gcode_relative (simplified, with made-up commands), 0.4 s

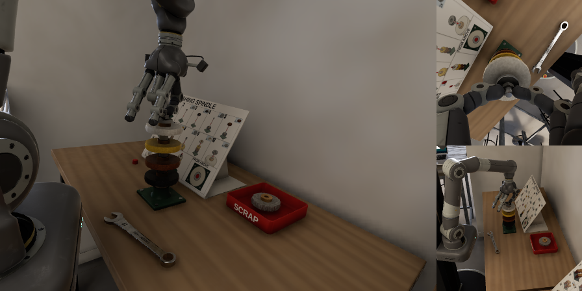R 355 338 244, -4 -5 -100, -65 -76 7, 13, tips 0 -21 158, 30 110 168, 0 15 160, -30 110 168. Camera 199 -324 374, 42 86 -28, 91 -41 11

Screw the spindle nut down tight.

G91 G1 X0.2 Y0.3 Z0.1 A0.0 B0.0 C4.1 S11.7
M100 (thumb) 0.0 -3.8 1.8
M100 (middle) 0.0 3.2 1.3
